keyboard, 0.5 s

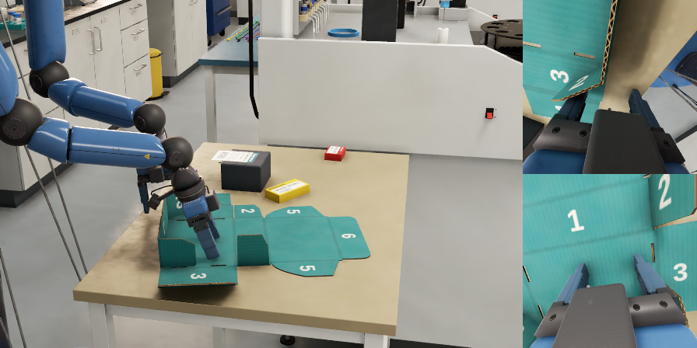R -115 727 1436, 32 95 2, 6 0 -100, 80. L -248 724 1637, 9 100 0, -99 9 -6, 72. Base. Camera 746, 0 37 93, 100 1 0

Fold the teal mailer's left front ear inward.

L> d19 r5 s74 j3
